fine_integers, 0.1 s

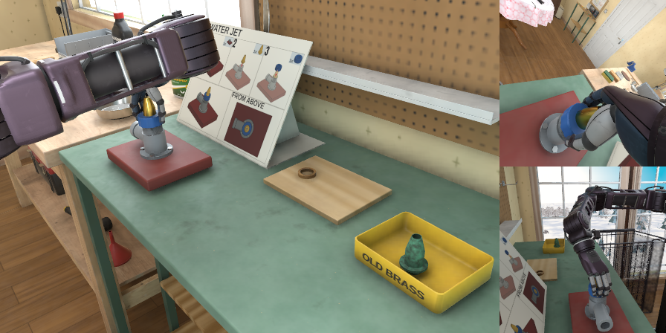R 537 10 124, 0 -1 -100, -6 100 -1, 52, tips 14 8 105, 18 72 105, 4 72 105, -10 66 102, -23 67 92. Base. Camera -213 -718 515, 75 47 -47, 50 -87 -7
53701,955,12407,-916,31400,-110,5174,1405,806,10470,1819,7239,10538,363,7241,10524,-1035,6644,10225,-2334,6669,9155,0,0,0

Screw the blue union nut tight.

53700,1011,12375,6300,30727,5,3732,1309,2600,10220,1720,6087,10438,351,6474,10426,-1032,6407,10224,-2329,6648,9156,1,10,2
